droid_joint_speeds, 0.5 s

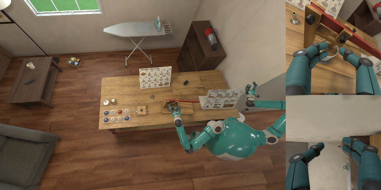R joints 142 49 -108 127 35 -96 -59, 531 -82 1269, 99 -15 1, 0 -2 -100, 43, tips 0 -31 146, 12 29 147, -12 29 147. L joints -47 34 89 119 -73 71 -86, 131 625 1094, 84 12 -53, 39 -81 43, 24, tips 0 21 146, 12 -20 146, -12 -20 147. Torso joints 470. Base. Camera -381 872 2351, 41 10 -91, 26 -96 1

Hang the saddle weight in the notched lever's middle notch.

[0.00, 0.00, 0.00, 0.00, 0.00, 0.00, 0.00, 0.66, 0.000, 0.000, 0.000, 0.000, 0.000, 0.000, 0.000, 0.000, 0.000, 0.08, 0.20, 0.06, -0.18, 0.24, 0.02, 0.06, 0.53, 0.000, 0.041, 0.001, 0.000, -0.042, 0.000, 0.000, -0.043, 0.000, 0.000, 0.000, 0.000, 0.000]
